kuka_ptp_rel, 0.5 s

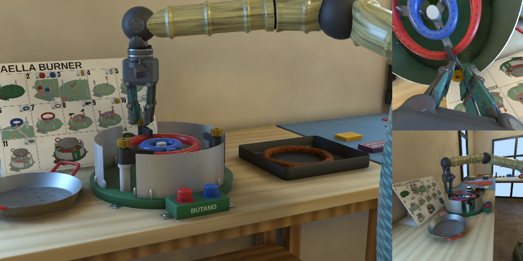R joints 108 8 72 64 112 85 -80, 891 95 117, 0 -1 -100, 74 67 0, 22. Torso joints 535. Base. Camera -291 748 406, 80 -55 -24, -57 -82 0

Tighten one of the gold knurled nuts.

PTP_REL {A1 -0.09, A2 0.12, A3 0.08, A4 0.08, A5 0.07, A6 -0.27, A7 0.58}
GRIP(37.2)
